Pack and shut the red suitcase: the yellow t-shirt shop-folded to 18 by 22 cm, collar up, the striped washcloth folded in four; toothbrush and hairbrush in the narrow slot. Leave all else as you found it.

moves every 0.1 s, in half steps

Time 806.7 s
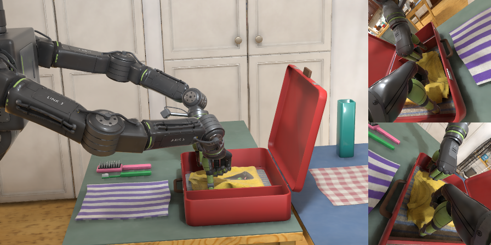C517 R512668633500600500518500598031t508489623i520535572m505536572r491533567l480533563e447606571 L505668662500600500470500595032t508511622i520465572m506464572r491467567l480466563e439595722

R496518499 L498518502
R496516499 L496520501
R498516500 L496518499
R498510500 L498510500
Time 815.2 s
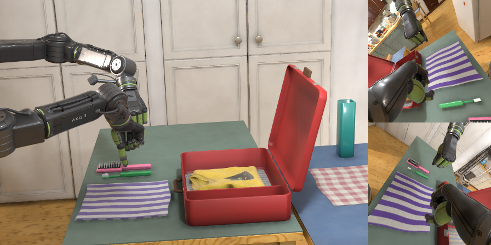C517 R453640617500600500519500598000t507524624i520535572m505536572r491533567l480533563e394596545 L451641668500600500471500596000t508474623i520465572m506464572r491467567l480466563e386579735

hold
hold
hold
hold
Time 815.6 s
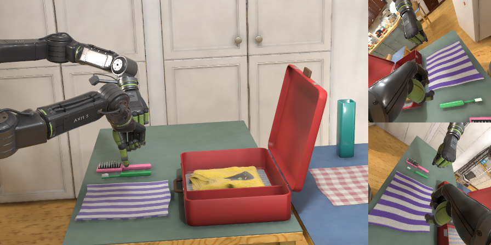C517 R454640617500600500519500598000t507524624i520535572m505536572r491533567l480533563e394596544 L451641668500600500471500596000t508474623i520465572m506464572r491467567l480466563e386579735

hold
hold
hold
R505502493500510500500t508499501i500501524m500506530r499505529l500504523 L505502495500490500500t507504502i501499524m500493530r499494529l500496523
